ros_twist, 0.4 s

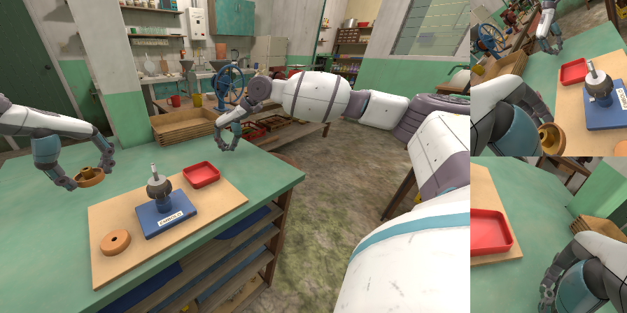R 674 -522 54, 0 0 -100, 87 50 0, 10, tips 21 42 153, 30 74 154, 6 70 154. L 702 -93 148, 0 0 -100, -23 97 0, 50, tips 21 -22 153, 30 -92 155, 6 -94 154. Base. Camera 237 -67 393, 56 -64 -52, -75 -66 0

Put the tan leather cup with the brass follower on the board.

right_twist: {linear: {x: 0.000, y: 0.000, z: 0.000}, angular: {x: 0.00, y: 0.00, z: 0.00}}
right_gripper: {position: 0.000}
right_thumb: {thumb_x: 0.000, thumb_y: 0.000, thumb_z: 0.000}
right_index: {index_x: 0.000, index_y: 0.000, index_z: 0.000}
right_middle: {middle_x: 0.000, middle_y: 0.000, middle_z: 0.000}
left_twist: {linear: {x: 0.003, y: 0.004, z: -0.204}, angular: {x: 0.00, y: 0.00, z: 0.00}}
left_gripper: {position: 0.036}
left_thumb: {thumb_x: 0.000, thumb_y: 0.000, thumb_z: 0.000}
left_index: {index_x: 0.000, index_y: 0.000, index_z: 0.000}
left_middle: {middle_x: 0.000, middle_y: 0.000, middle_z: 0.000}
cmd_vel: {linear: {x: 0.000, y: 0.000}, angular: {z: 0.000}}
